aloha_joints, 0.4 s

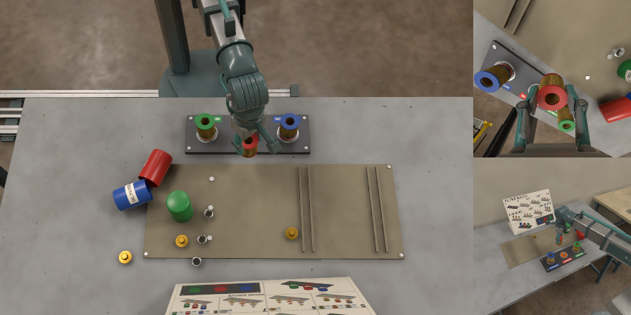R joints -17 91 79 74 0 -91 -24, 638 175 115, 0 0 -100, 64 -77 0, 48. Torso joints 698. Base. Camera 1167 167 1167, -42 -2 -91, 0 100 -2
[-0.288, 1.588, 0.079, 0.074, 0.001, -1.586, -0.411, 0.50, 0.698, 0.000, 0.000, 0.000]

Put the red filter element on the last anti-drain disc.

[-0.325, 1.552, 0.043, 0.038, 0.003, -1.554, -0.374, 0.43, 0.698, 0.000, 0.000, 0.000]
